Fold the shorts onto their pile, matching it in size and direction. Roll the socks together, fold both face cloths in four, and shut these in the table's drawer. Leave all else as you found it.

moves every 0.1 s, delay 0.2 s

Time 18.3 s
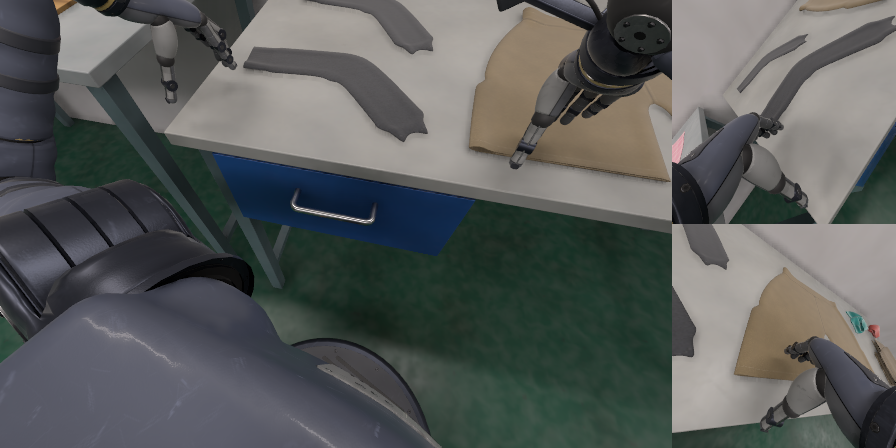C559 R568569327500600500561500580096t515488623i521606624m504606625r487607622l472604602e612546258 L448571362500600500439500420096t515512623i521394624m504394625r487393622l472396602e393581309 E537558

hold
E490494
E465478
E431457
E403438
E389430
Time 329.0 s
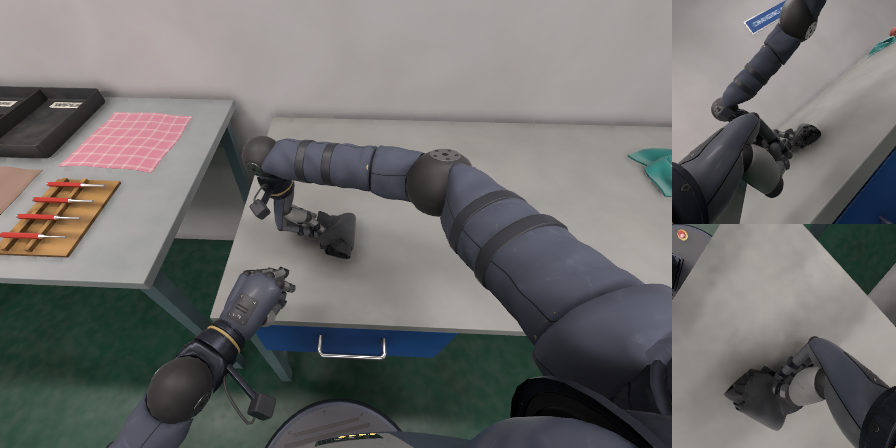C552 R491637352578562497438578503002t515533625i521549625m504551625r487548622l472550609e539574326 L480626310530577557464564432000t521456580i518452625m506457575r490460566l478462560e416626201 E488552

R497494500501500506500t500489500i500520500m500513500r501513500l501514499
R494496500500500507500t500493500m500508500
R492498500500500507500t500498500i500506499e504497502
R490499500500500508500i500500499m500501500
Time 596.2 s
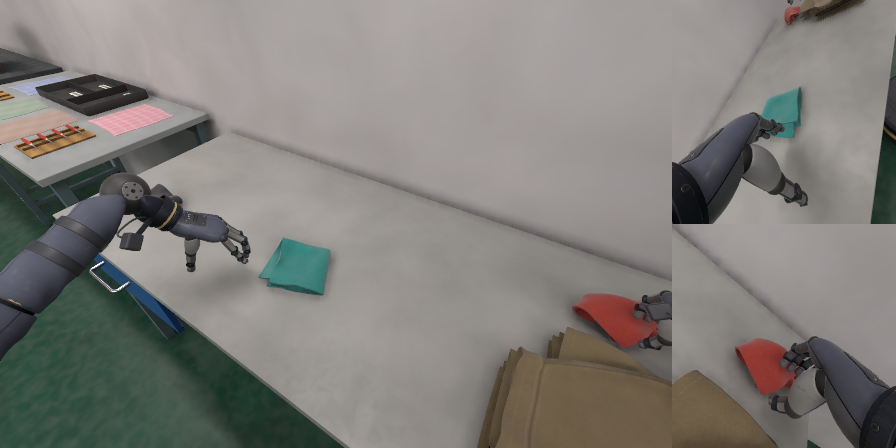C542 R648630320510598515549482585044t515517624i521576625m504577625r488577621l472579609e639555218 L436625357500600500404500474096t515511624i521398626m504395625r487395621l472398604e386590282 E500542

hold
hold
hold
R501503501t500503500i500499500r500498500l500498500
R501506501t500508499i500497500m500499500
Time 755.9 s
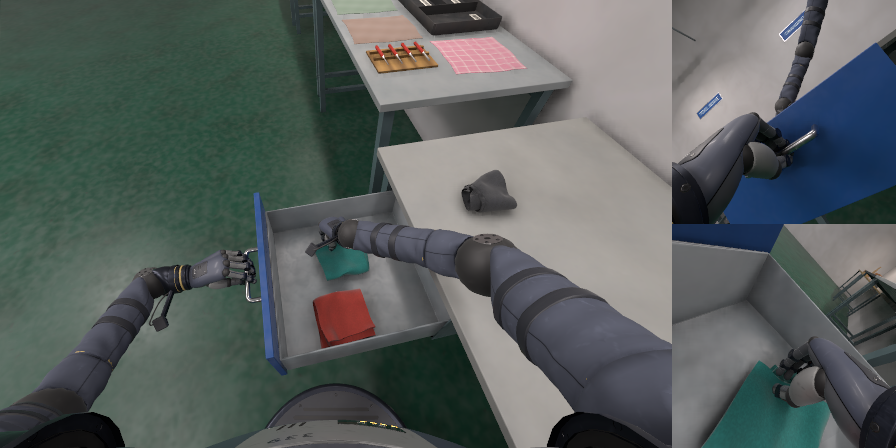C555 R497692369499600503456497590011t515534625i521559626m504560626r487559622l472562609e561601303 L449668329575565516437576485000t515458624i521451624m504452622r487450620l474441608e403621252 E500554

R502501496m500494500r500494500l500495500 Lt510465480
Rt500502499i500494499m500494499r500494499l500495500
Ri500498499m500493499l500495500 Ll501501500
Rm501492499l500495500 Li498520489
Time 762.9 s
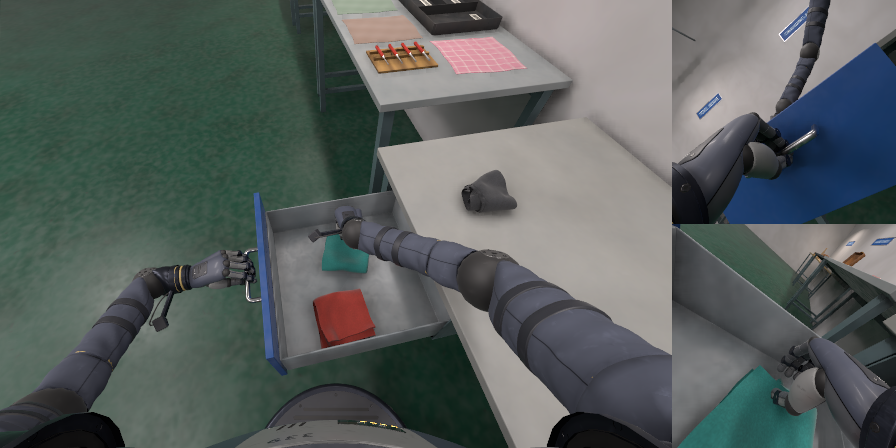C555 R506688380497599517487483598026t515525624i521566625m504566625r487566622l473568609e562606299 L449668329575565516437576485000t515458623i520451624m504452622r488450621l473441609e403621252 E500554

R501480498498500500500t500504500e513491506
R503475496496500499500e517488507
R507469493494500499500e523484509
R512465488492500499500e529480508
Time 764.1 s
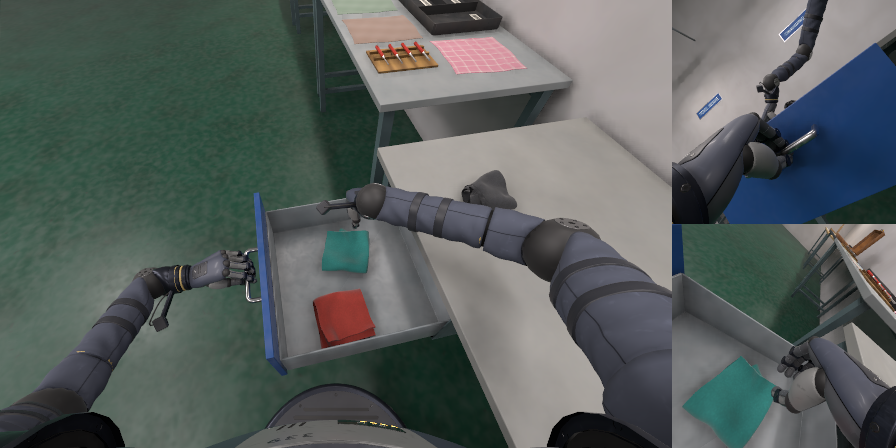C555 R514663371500600500487500599023t515528624i521565625m504565625r487566622l473568609e584592304 L449668329575565516437576485000t515458624i521451624m504452622r488450621l474441609e403621252 E500554

R502477496t500479500i500521500m500518500r501516501l500521500 Ll500502500
R504463494500499500500t500475500i500525500m500521501r500521501l500520498e514483504
R506454492500499500500t500476500i500524500m500526500r500522500l500518494e518478504
R508450491500498500500t500480499m500522500r500523499l500512495e520477502 Ll501502499
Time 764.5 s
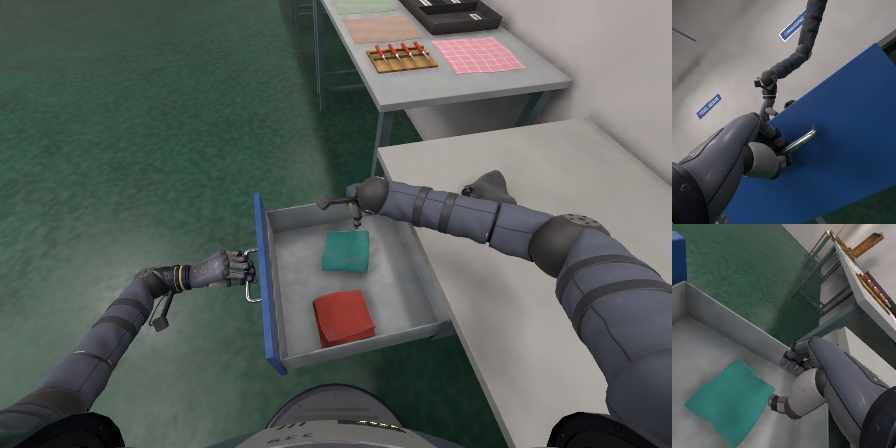C555 R514656370500600500486500599055t515512624i521583625m504581625r488580622l472587610e585591305 L449668329575565516437576485000t515458624i521451624m504452622r488450621l473441609e403621252 E500554

R510451491i500509498e520476501 Ll501503499
R516453491500498500500l499507497 Lt512464479l501502499
R523457491l499505497
R533463493499498501500
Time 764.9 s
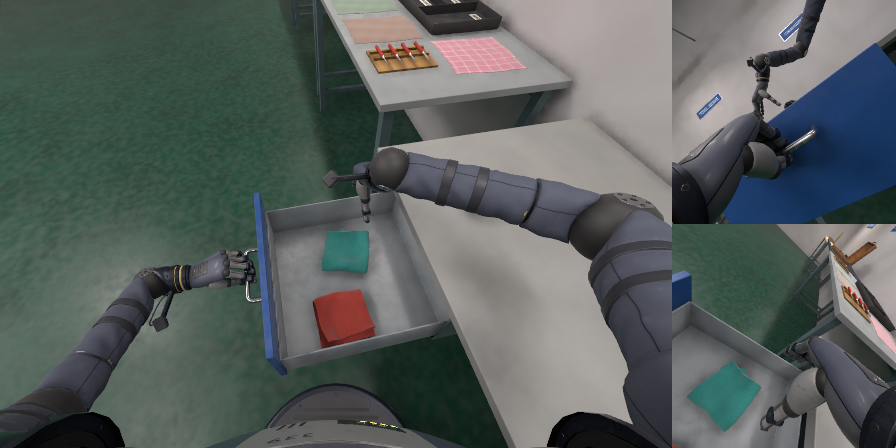C555 R518637367500600500484500599096t515489623i521603625m504605626r488605622l473599605e594581306 L449668329575565516437576485000t515458624i520451624m504452622r488450621l474442609e403621252 E500554

R540470496 Ll500501500
R545476498500499500500
R547481499500499500500l501499501e531483478
R549486500500498500500
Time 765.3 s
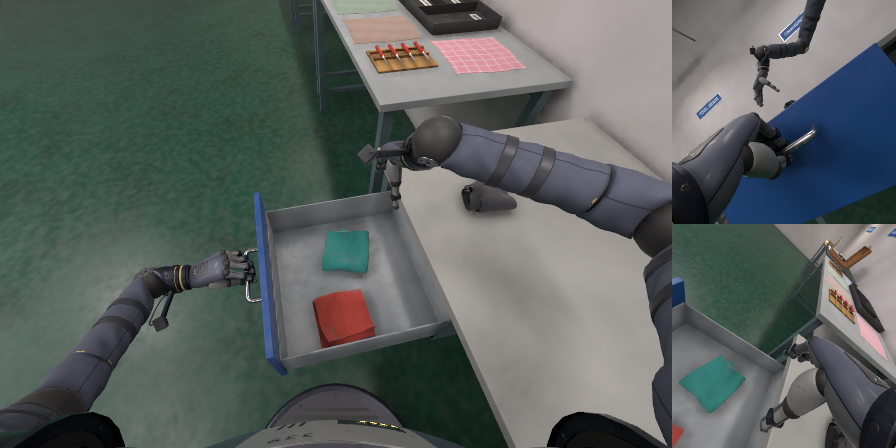C555 R531621365499600500481500598096t515488623i521601626m504606626r488606622l472604602e607572300 L449668329575565516437576485000t515458624i521451624m504453622r488450621l474441609e403621252 E500554

R550491501l500501500
R551494502l500501500
R551495503
R550496504
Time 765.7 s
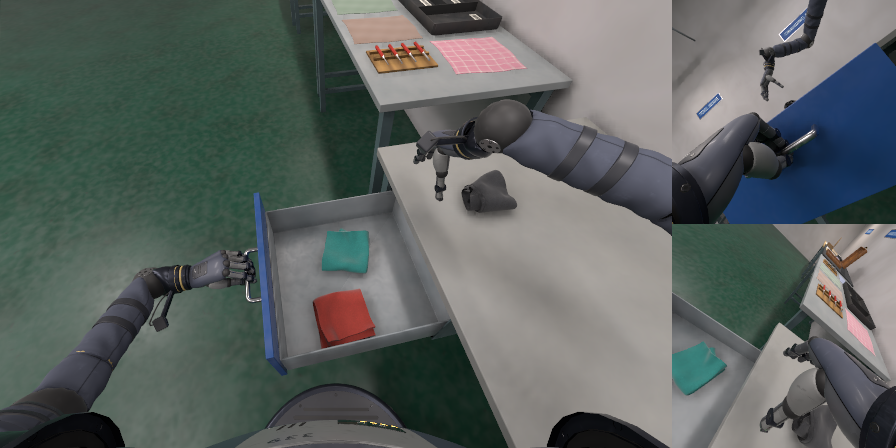C555 R555614365500600500479500598096t515488623i521601626m504606626r488606622l472604603e621566289 L449668329575565516437576485000t515458624i521451624m504453622r488450621l473441609e403621252 E500554

R550497505500499500500 Ll501502499
R551498505e513492480
R549498505e510492484
R538498505e506495490 Ll501501500
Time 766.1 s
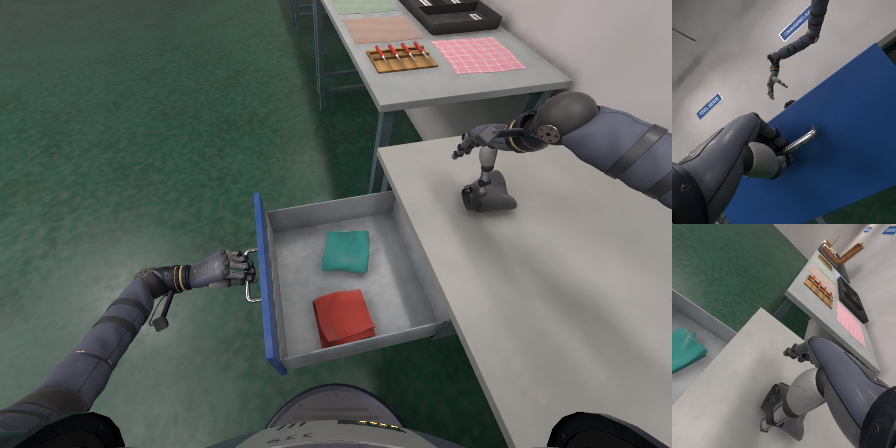C555 R577613368500600500478500598096t515488623i521601626m504606626r488606622l472604602e629564279 L449668329575565516437576485000t515458624i521451624m504453622r488450621l474441609e403621252 E500554

R525499503
R513499501
R505499500 Ll500501500
hold
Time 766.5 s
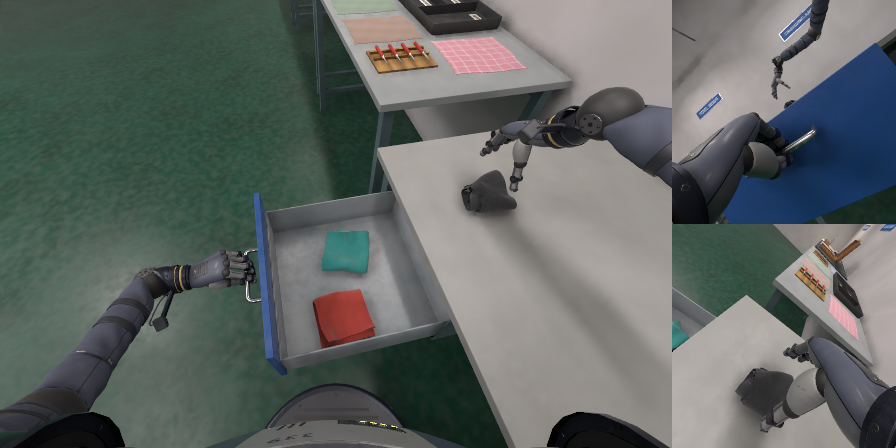C555 R591612370500600500478500598096t515488623i521601626m504606626r488606622l472604602e632561273 L449668329575565516437576485000t515458624i521451624m504453622r488450621l474441609e403621252 E500554

hold
R500505500500499500500
R501510502500498500500 Ll501502499
R503516503500497500500
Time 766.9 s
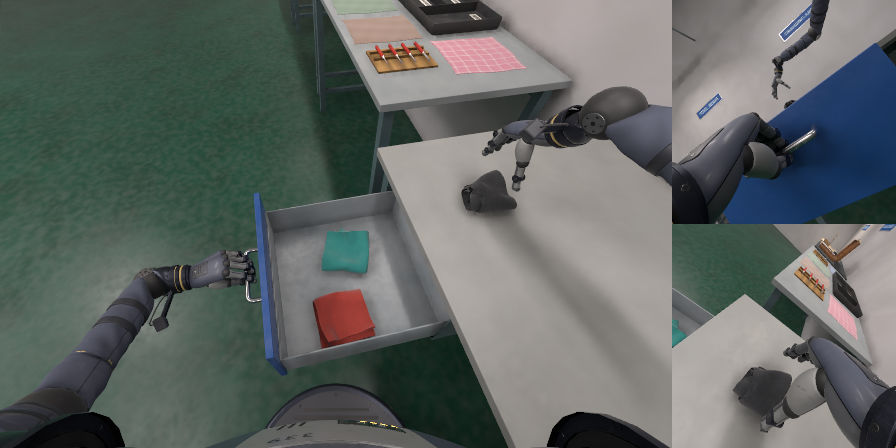C555 R593612370500600500478500598096t515488623i521601626m504606626r488606622l472604602e632561273 L449668329575565516437576485000t515458624i521451624m504453622r488450621l474441609e403621252 E500554

R504521503500496500500
R503523503500496500500 Ll501500500
R501524501500497500500
R501524499
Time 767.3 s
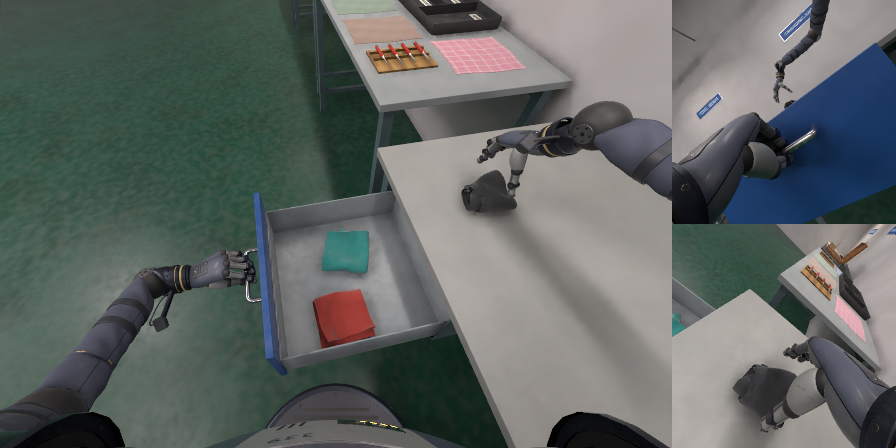C555 R594621372500600500473500596096t515488623i521601626m504606626r488606622l472604602e631564274 L449668329575565516437576485000t515458624i521451624m504453622r488450621l474441609e403621252 E500554

R501523499 Lt512464479l500501500
R500523499
R500523498
R501518498
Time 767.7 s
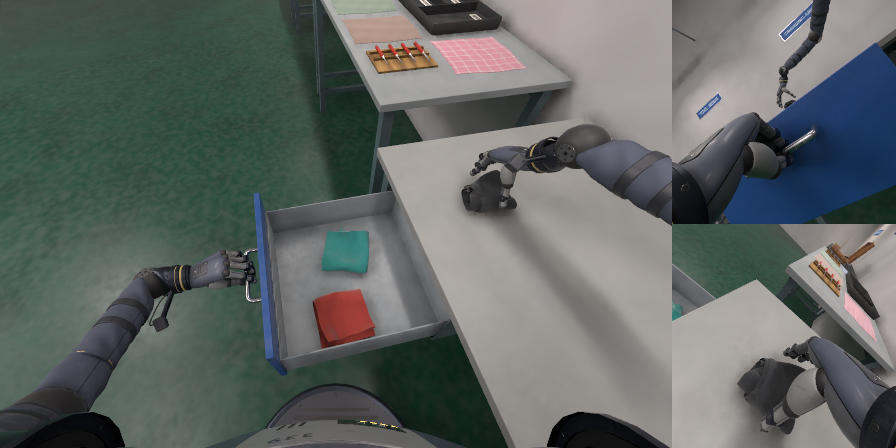C555 R594632372500600499471501596096t515488623i521601626m504606626r488606622l472604602e629568276 L449668329575565516437576485000t515458624i521451624m504453622r488450621l474441609e403621252 E500554

R501511499
R501506498
hold
R500499499
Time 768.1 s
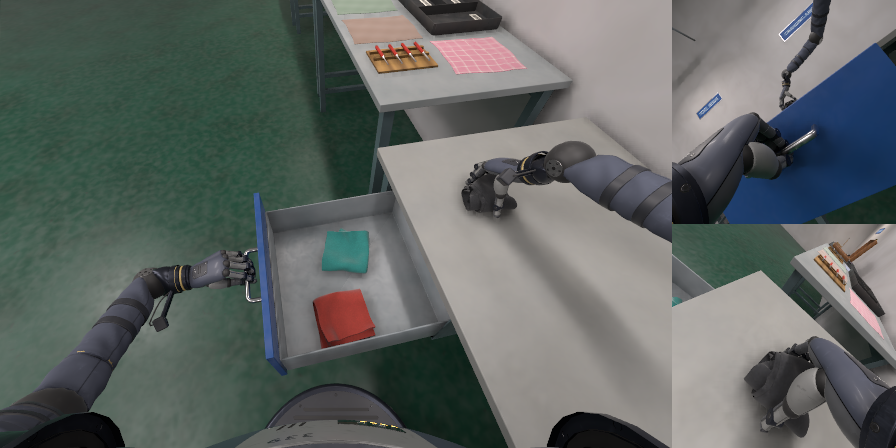C555 R594639372500600499471501596096t515488623i521601626m504606626r488606622l472604602e628571276 L449668329575565516437576485000t515458624i521451624m504453622r488450621l474441609e403621252 E500554

Lt513464478
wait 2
R501498499t500508502i500495500m500492500r500492500l500494503
R501498499501500500500t500512502i500491500m500488500r500488500l500491505
Rt500513501m500489500r500489500l500493504
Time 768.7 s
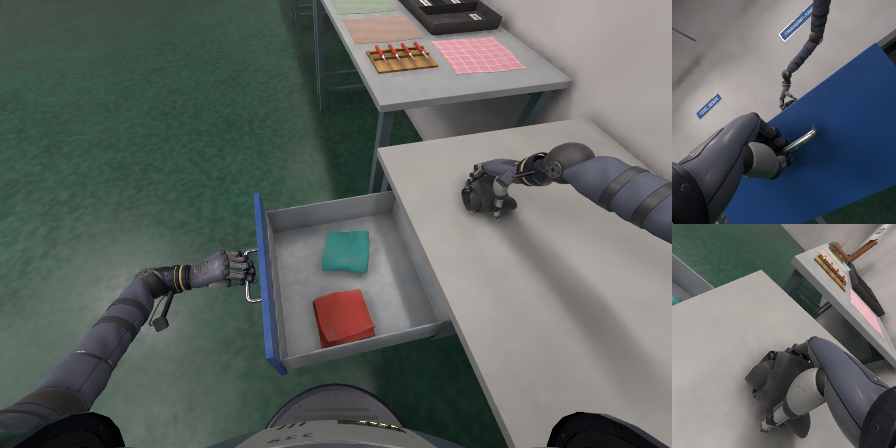C555 R594639372500600500471500596096t515488623i521601626m504606626r488606622l472604602e628571276 L449668329575565516437576485000t516458623i521450624m504453622r488450621l474441609e403621252 E500554

Rt500511500i500496498m500489500r500489500l500495503
Rt500509500i500493499m500488500r500489500l501491503
Rt500510500i500490500m500488500r500489500l501490503
Rt500510500i500489500m500490500r500490500l500491501
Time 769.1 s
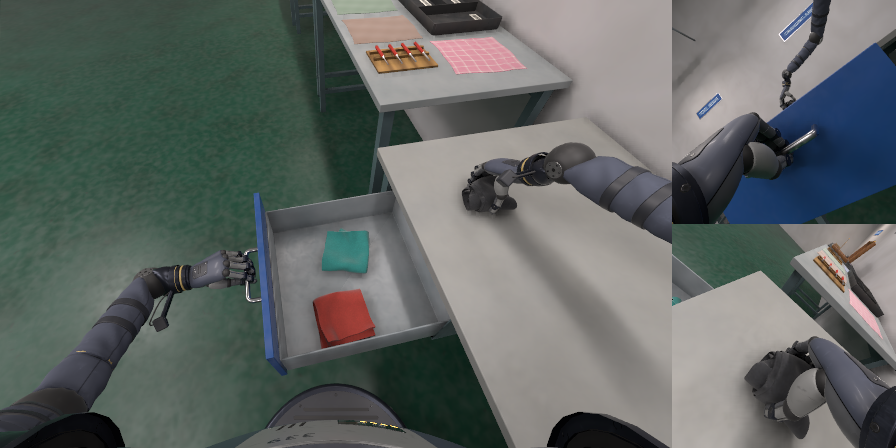C555 R594639372500600500471500596073t515503625i521591626m504591626r488591622l472595607e628571276 L449668329575565516437576485000t516458623i521450624m504453622r488450621l474441609e403621252 E500554

Ri500496500r500495500l500494500
Rt500502500i500496500r500497500l500496500
Rt500502500l500497500
Rm500498500r500494500l500493500
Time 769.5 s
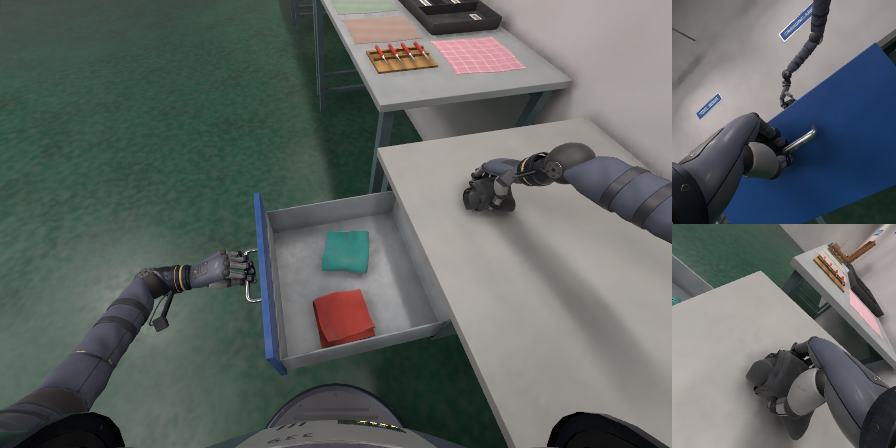C555 R594639372500600500471500596052t515513625i521581626m504579626r488580622l473583609e628571276 L449668329575565516437576485000t516458623i521450624m504453622r488450621l474441609e403621252 E500554

Rt500507499i500496499m500496499r500493500l500493500
Rt500509499i500495499m500496499l500494500
Ri500495499m500496499r500496500l500496500
Rt500504500i500497500m500497500r500496500l500496500
Rt500501500m500497500r500496500l500496500
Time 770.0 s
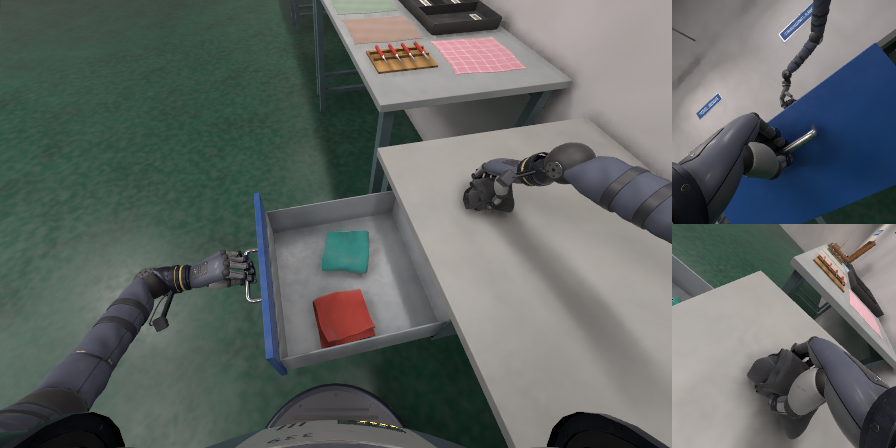C555 R594639372500600500471500596045t515516624i521577625m504576625r488574622l473576609e628571276 L449668329575565516437576485000t516458623i521450624m504453622r488450621l474441609e403621252 E500554

Ri500498500m500497500r500496500
Rr500497500l500497500
Rr500497500
hold
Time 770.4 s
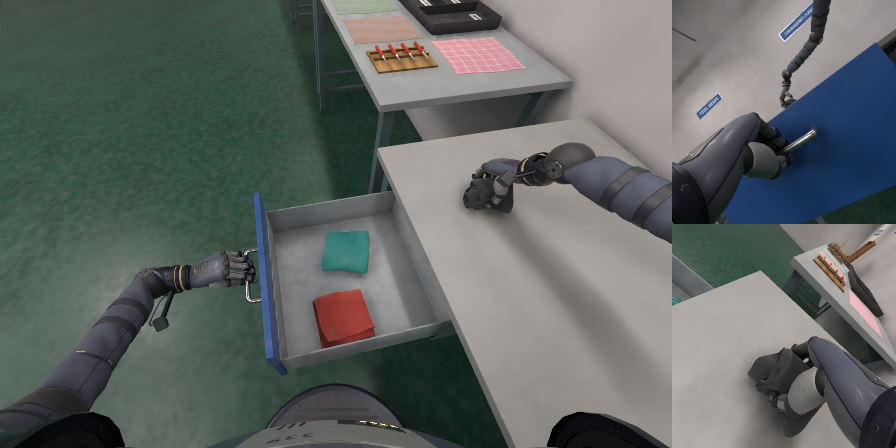C555 R594639372500600500471500596037t515521624i520573625m504573625r488570622l472571609e628571276 L449668329575565516437576485000t516458623i521450624m504453622r488450621l474441609e403621252 E500554

Rt500502500i500499500m500498500
R501500500t500506499i500496500m500497500
Rt500509499i500495500m500497500l500499500
Rt500509499i500495500m500497500r500498500l500498500 Lr501504498
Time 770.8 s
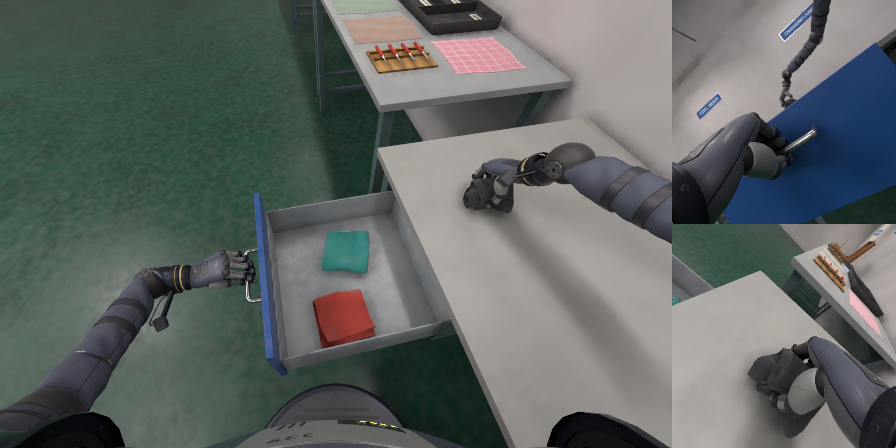C555 R594639372500600500471500596036t515520624i520572625m504571625r488567622l472569609e628571276 L449668329575565516437576485000t516458623i521450624m504453622r488450621l474441609e403621252 E500554

Rm500497500r500497500l500497500
R500498499t500503500m500497500r500496500l500497500
R500497499t500501500m500497500l500497500
R501495499r500497499l500497500
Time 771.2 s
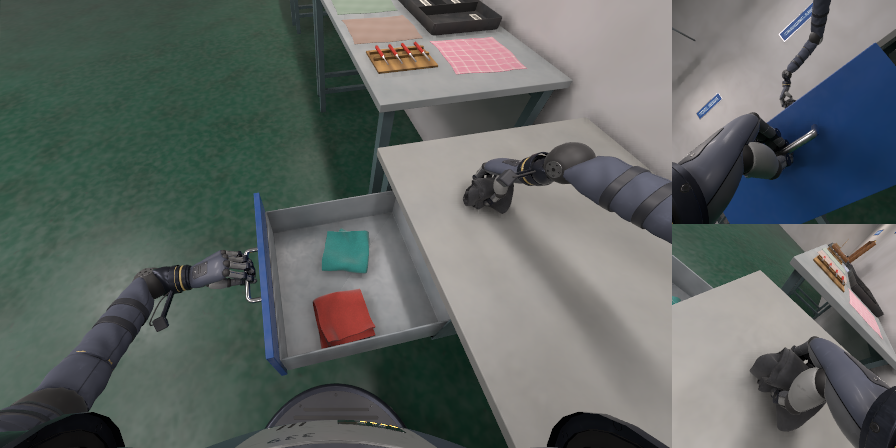C555 R594639372500600500471500596026t516527624i520567625m504568625r488565622l472567609e628571276 L449668329575565516437576485000t516458623i521450624m504453622r489450621l474441609e403621252 E500554

R501493499t499500500m500498500 Lr500503498
R500492499r500498500
R500491498l500499500e502493500
R501489498
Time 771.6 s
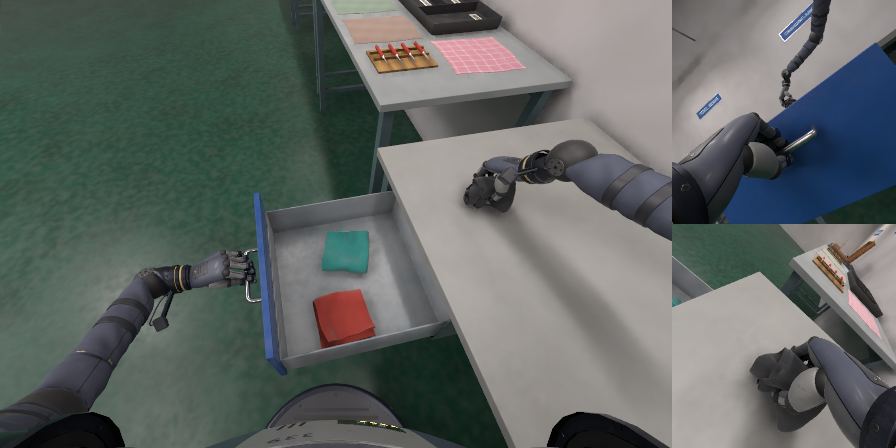C555 R594637372500600500471500596025t516526624i520567625m504566625r488562622l472563609e629570276 L449668329575565516437576485000t516458623i521450624m504453622r489450620l474441609e403621252 E500554

R501488499m500499500r500499500
R500487499
R500486499t500501500
R501485499
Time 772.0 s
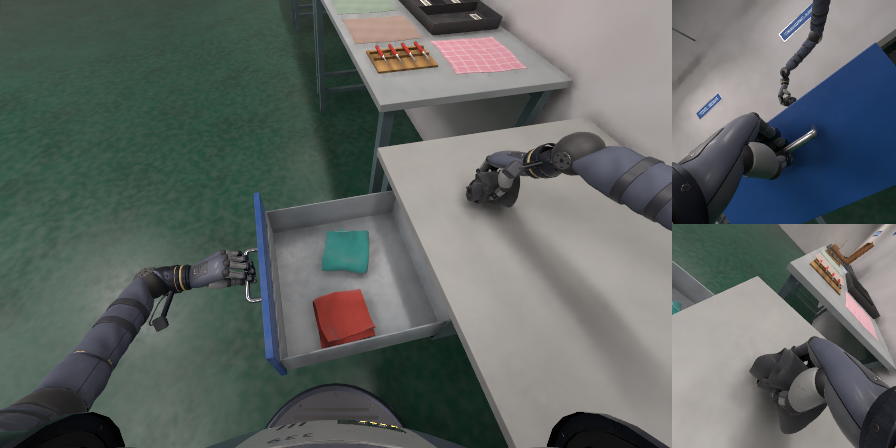C555 R594633372500600500471500596025t515526624i520567625m504565625r488561622l472563609e629568276 L449668329575565516437576485000t516458623i521450624m504453622r488450620l474441609e403621252 E500554

R501486499
R500486499t500501500r500499499l500499500
R500486498
hold
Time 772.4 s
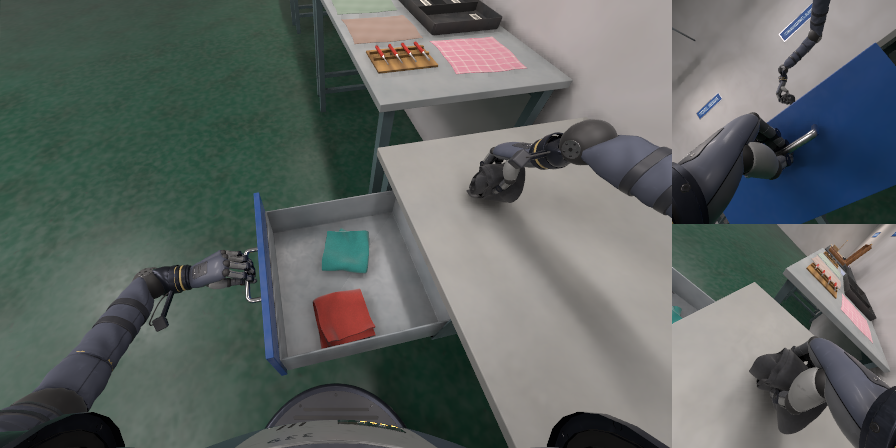C555 R594628372500600500471500596025t515525624i520567625m504565625r488561622l472563609e630566275 L449668329575565516437576485000t516458623i521450624m504453622r488450620l474441609e403621252 E500554

R501497499 Li499521488
hold
hold
hold
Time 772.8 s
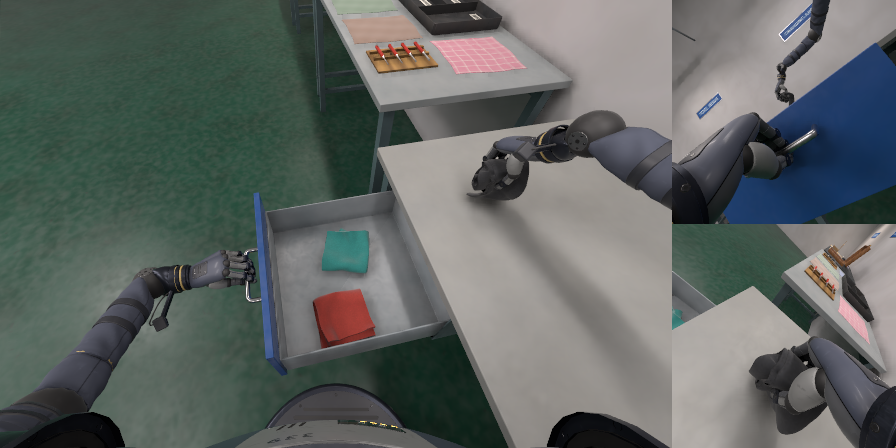C555 R594623372500600500471500596026t515525624i520567625m504565625r488560621l472562609e630565275 L449668329575565516437576485000t516458623i520450624m504453622r488450620l474441609e403621252 E500554

R496493498 Li499520489
R491487498
R483484497500499500500
R475485496500497500500 Li499521488
R471489496501497500500
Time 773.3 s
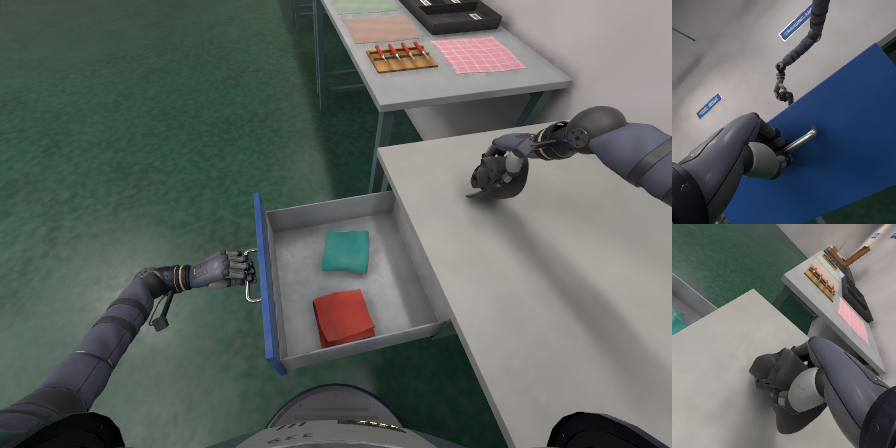C555 R592621372500600500471500596026t515525624i520567625m504565625r488560621l472562609e630564275 L449668329575565516437576485000t516458623i521450624m504453622r488450620l474441609e403621252 E500554

R468494495501497500500
R467497495501497500500
R468498495501497500500e493501511
R467498495500497501500e493500511
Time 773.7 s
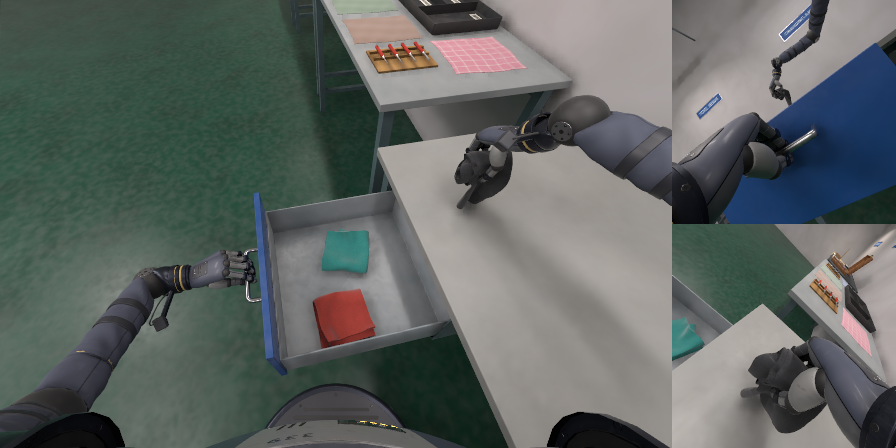C555 R582616371500600501468499595026t515525624i520567625m504565625r488560621l472562609e629564278 L449668329575565516437576485000t516458623i520450624m504453622r488450620l474441609e403621252 E500554

R467497496501497501500e492501512
R468498495501497500500
R468499495501497500500
R467499496501497501500
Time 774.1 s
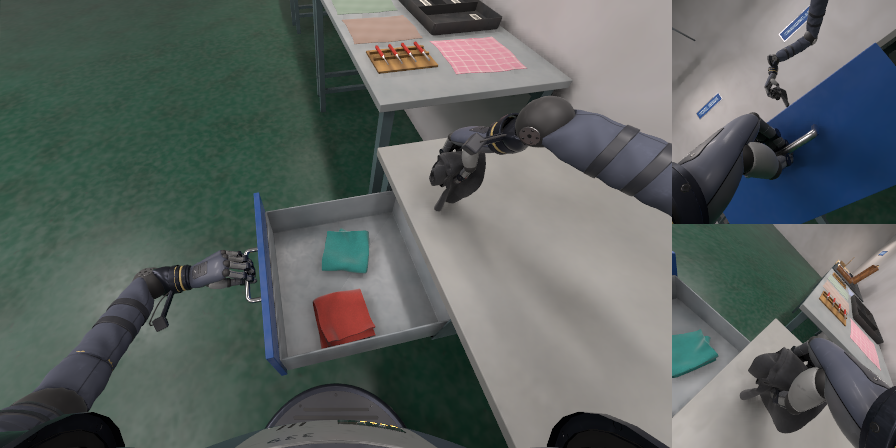C555 R567616369499600502464498593026t515525624i520567625m504565625r488560621l472562609e625565283 L449668329575565516437576485000t516458623i520450624m504453622r488450620l474441609e403621252 E500554

R467499495501497501500
R468500495501497501500
R468501496500497501500m500499500
R468503496500497501500
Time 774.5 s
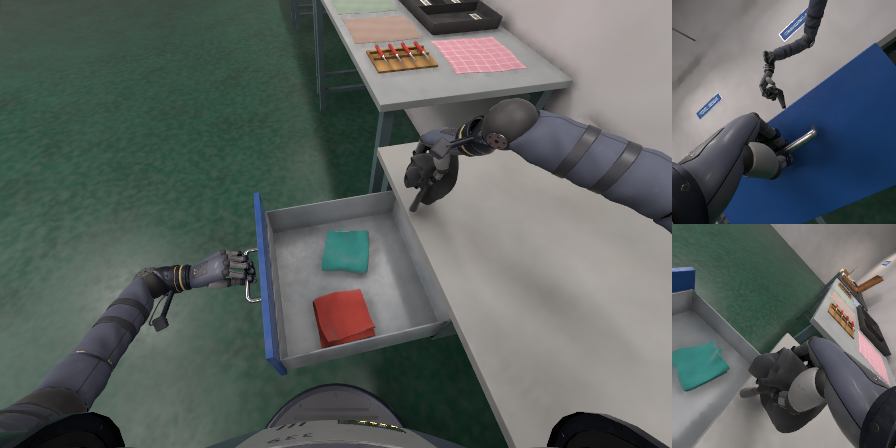C555 R552615368499600503459497591026t515525624i520567625m504565625r488560621l472562609e620567289 L449668329575565516437576485000t516458623i520450624m504453622r488450620l474441609e403621252 E500554

R468504496501497501500e483505515
R468506496501497501500i501499501r500499500e483505514
R469506497500497501500e482505514
R469508496500497501500i500498500e481508513
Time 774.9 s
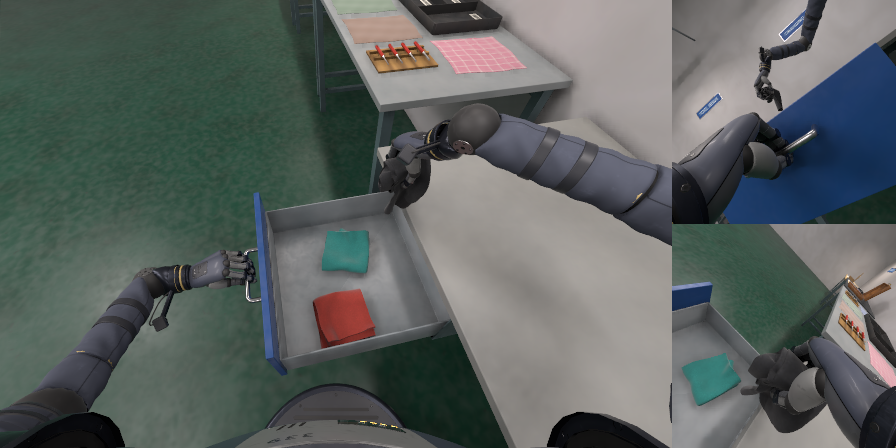C555 R535617366497600503455496589025t515525624i520567625m504564626r488560621l472562609e614570296 L449668329575565516437576485000t516458623i520450624m504453622r488450620l474441609e403621252 E500554

R469509496501497501500t500502500m500498500r500499500l501499500e481508512
R469509496501497501500
R470509497501498501500i500499500r500499500
R470511496500498501500t499503500i500498500r500498500l500499500
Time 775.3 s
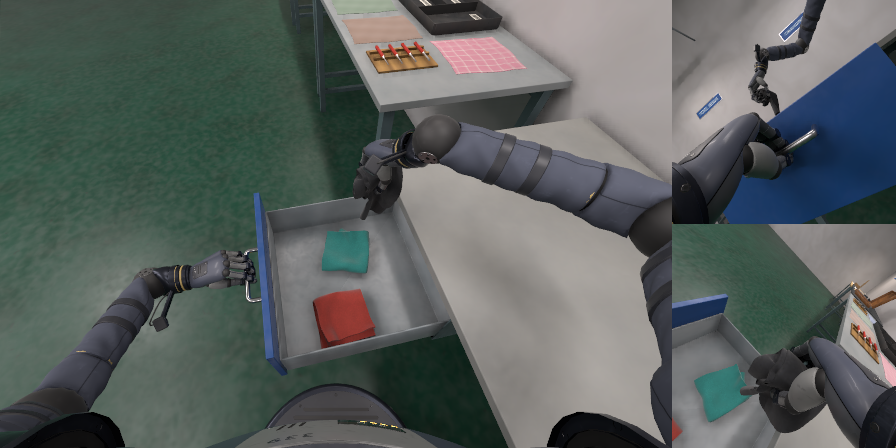C555 R523621365496600503451495587025t515525625i521565626m504564626r488560621l472562609e605573301 L449668329575565516437576485000t516458623i520450624m504453622r488450620l474441609e403621252 E500554

R470512496500497501500
R470512496501497502500m500498500l500498500
R471513496501497502500t500503499r500498500
R472514495500497501500i500498499l500498500
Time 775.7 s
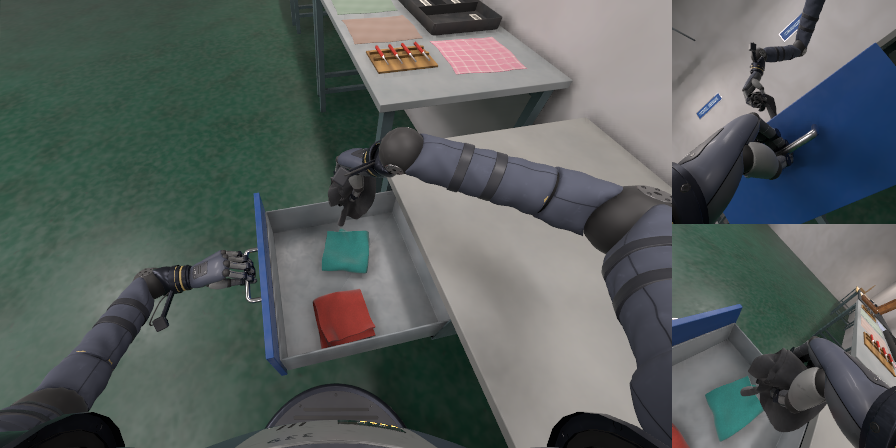C555 R509626364495600503448494585023t516526625i521564626m504563626r488558622l473560609e596577306 L449669329575565516437576485000t516458623i520450624m504453622r488450620l474441609e403621252 E500554

R472514495500497501500m500498499e478507507
R472516496i500498500 Lr500503499l500501500
R473517496501498501500
R475519495500497501500
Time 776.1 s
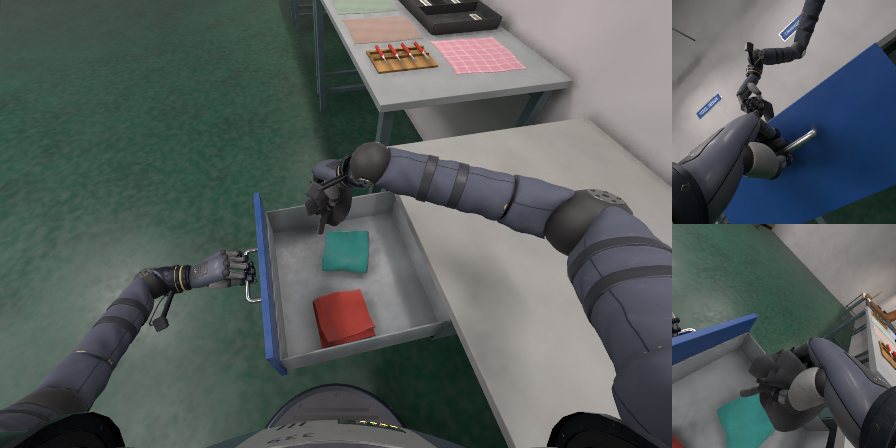C555 R494633363492600503444493582020t516527624i521563625m504562626r488557622l472558609e586582309 L449668329575565516437576485000t516458623i520450624m504453622r488450620l474441609e403621252 E500554

R477520496500497501500t499503500 Lt512464478r501504498l500502499
R479523496500497502500
R481525496501497502500
R487528497501498501500r500499500 Lr500503499l500501500
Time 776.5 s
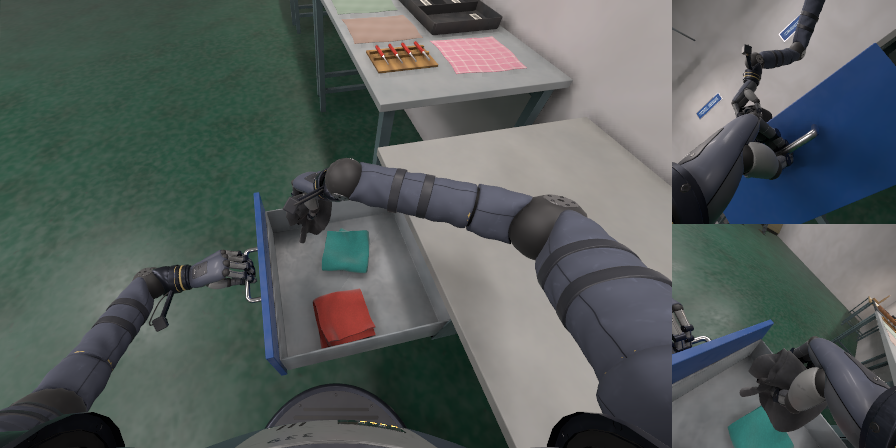C555 R484640362491600503441493581020t516527624i521563626m504561625r488557622l472558609e576587310 L449668329575565516437576485000t516458623i520450624m504453622r488450621l474441609e403621252 E500554

R492530497l500499500e487512495
R496531497i500498500
R498532497r500499500 Lr501504498
R499532497m500498500
